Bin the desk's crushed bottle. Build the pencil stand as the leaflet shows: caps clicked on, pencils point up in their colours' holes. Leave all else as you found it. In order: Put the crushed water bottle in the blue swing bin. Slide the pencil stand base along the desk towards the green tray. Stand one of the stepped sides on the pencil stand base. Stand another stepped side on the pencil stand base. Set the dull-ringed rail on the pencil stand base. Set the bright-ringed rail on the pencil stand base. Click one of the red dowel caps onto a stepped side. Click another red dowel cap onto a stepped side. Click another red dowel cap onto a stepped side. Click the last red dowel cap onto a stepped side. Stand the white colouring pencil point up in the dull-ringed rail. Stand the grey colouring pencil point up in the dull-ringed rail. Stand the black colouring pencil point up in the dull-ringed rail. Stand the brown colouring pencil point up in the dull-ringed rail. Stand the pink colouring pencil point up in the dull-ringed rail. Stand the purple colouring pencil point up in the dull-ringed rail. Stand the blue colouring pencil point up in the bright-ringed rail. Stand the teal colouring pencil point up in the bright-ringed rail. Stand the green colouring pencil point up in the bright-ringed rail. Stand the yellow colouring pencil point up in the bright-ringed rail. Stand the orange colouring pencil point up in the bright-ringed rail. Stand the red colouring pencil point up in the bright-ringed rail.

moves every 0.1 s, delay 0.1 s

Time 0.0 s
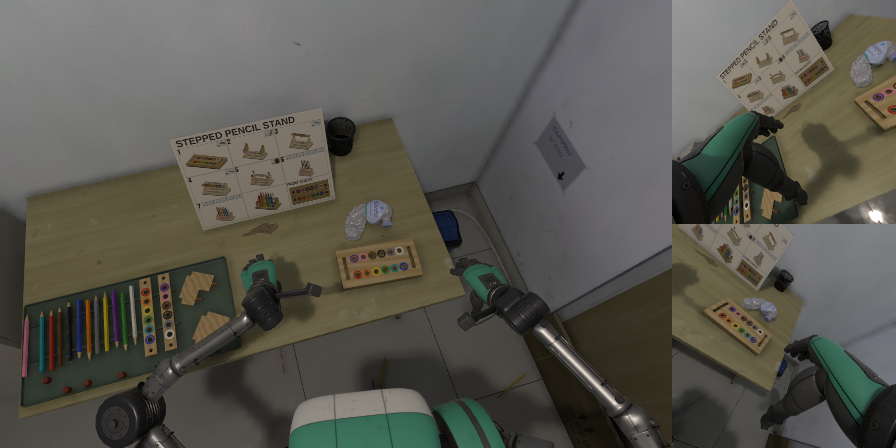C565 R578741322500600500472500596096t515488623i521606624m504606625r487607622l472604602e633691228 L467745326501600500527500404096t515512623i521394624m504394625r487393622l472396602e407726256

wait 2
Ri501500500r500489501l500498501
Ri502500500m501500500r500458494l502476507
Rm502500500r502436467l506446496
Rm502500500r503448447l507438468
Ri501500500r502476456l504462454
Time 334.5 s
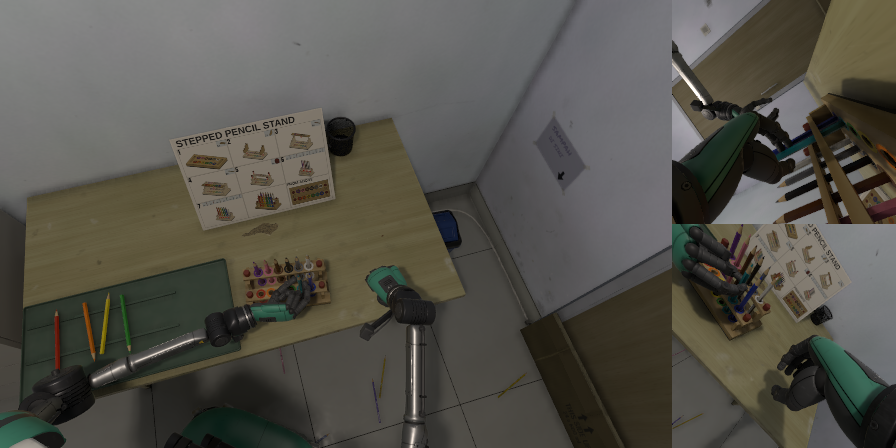C565 R531760327509599507450499587024t515527624i521566625m504566626r487567622l472569610e533721222 L480766335546509589411503545016t515468624i524438625m507438626r490459563l478461556e362744266

L498497495r500500502
L494491486
L490480480499501501500t500499500m500502499r500501502l500500502
L488465479t501494498i500502499m499504498r500501500l500500501e489508473
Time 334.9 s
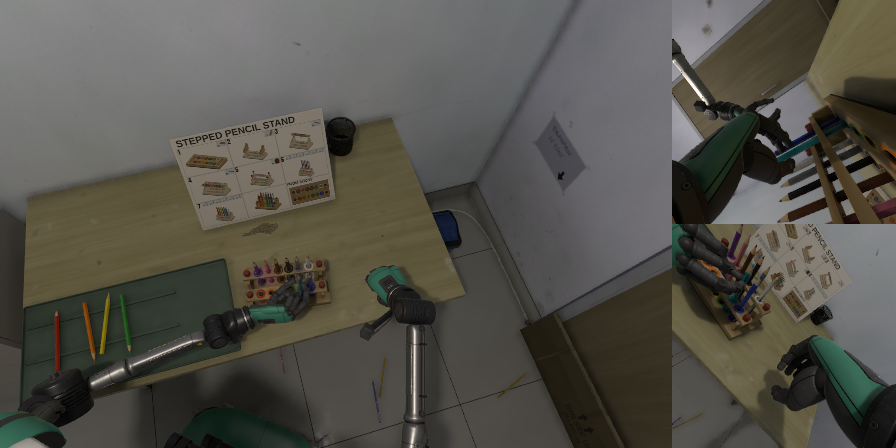C565 R531760327509599506450499587024t515527624i521566625m504566626r487567622l472569610e533721222 L479764333546509589411503546016t515468624i524438625m507438626r490459565l479461558e361746263

L483466484498504507500t500499500i500500501m500501500r500500501l500500502e481499489
L476483491496509517500t500496499i500502500m500502500r500500499l500499500
L471498496494514523500t500495498i499503499m500503499r500500497l501500497
L469505498493515525500t500501501i500501500m500500501r500500501l500500501
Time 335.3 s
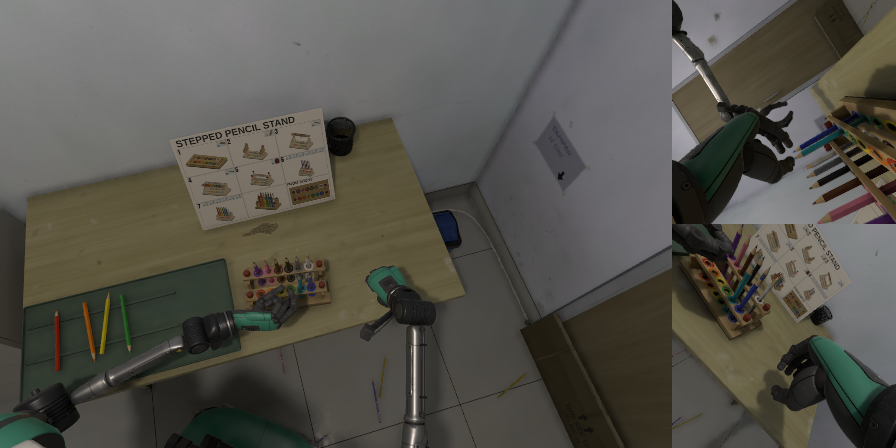C565 R531760326509599507450499587024t515527624i521566625m504566626r487567622l472569610e533721222 L470753325551521583416491554010t515465623i524439625m506440625r490460565l479461559e349741264

L468506498493515526500m500499500r500500501l500500501
L468506497493516526500m500498501l500500502
L468506498493517526500
L467507499492517525500
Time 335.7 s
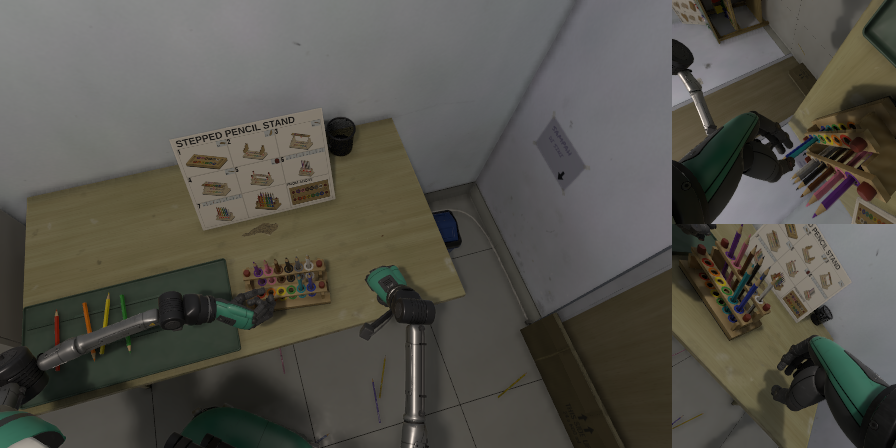C565 R531760327509599507450499587024t515527624i521566625m504566626r487567622l472569610e533721222 L457757324556547568438469572012t515466625i524439626m506440625r490460566l479461559e340727277

L465508499492517524500
L464508498492518524500
L463508498492519523500
L462508498491520523500
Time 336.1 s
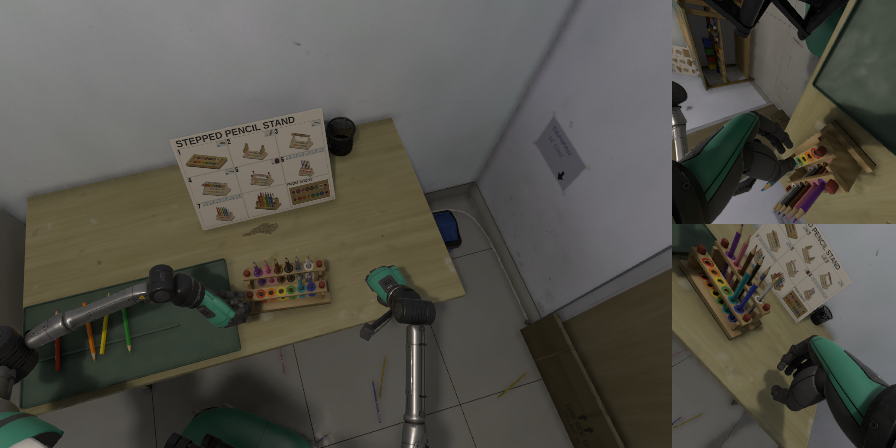C565 R531760327509599507450499587024t515527624i521566625m504566626r487567622l472569610e533721222 L445760322551569551466461586012t515466625i524439626m506440625r490460566l479461560e340721282

L461509498491521522500
L460510498491521521500
L459511497490521521500
L459510497490521520500
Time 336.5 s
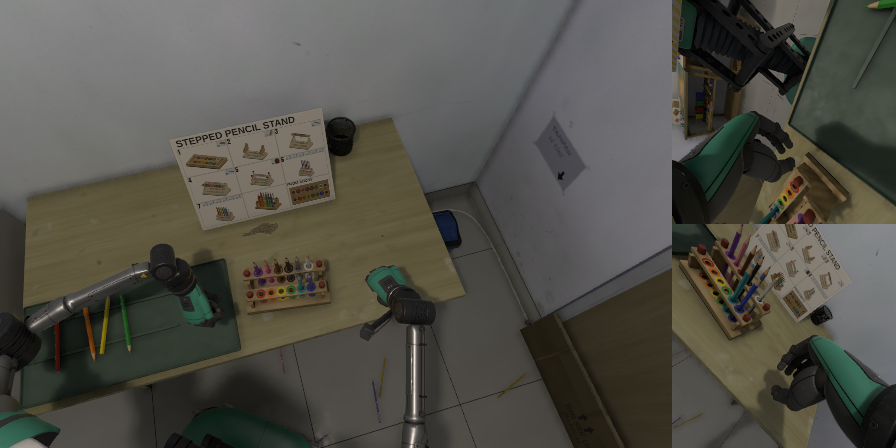C565 R531760327509599507450499587024t515527624i521566625m504566626r487567622l472569610e533721222 L428765320539587529505467594012t515466625i524439626m506440625r490460566l479461560e343716287

L459510497490521520500e509490511
L459511496490521520500e508484513
L458512496491522520500e506479514
L456513495492523519500e504478513
